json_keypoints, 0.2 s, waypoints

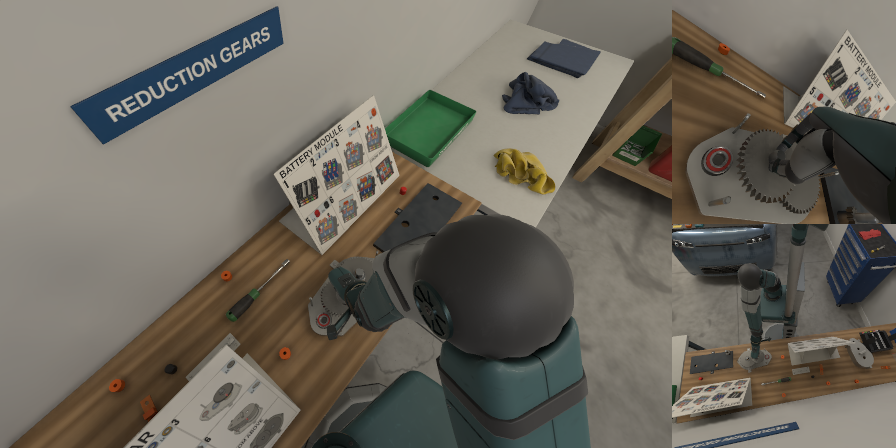R 149 429 87, 1 2 -100, 22 97 2, 5, tips 15 33 124, 16 61 125, 7 45 63. Base. Head 53 58. Camera -18 229 842, 32 42 -85, 80 -60 0
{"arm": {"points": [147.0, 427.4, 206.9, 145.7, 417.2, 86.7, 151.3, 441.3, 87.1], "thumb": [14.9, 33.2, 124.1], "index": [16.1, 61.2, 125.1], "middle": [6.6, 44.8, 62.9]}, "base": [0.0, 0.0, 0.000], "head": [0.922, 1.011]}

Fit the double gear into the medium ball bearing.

{"arm": {"points": [146.9, 427.6, 204.7, 146.3, 419.8, 84.5, 150.8, 439.3, 84.9], "thumb": [19.0, 65.4, 109.0], "index": [21.5, 29.8, 109.4], "middle": [6.6, 44.9, 63.0]}}
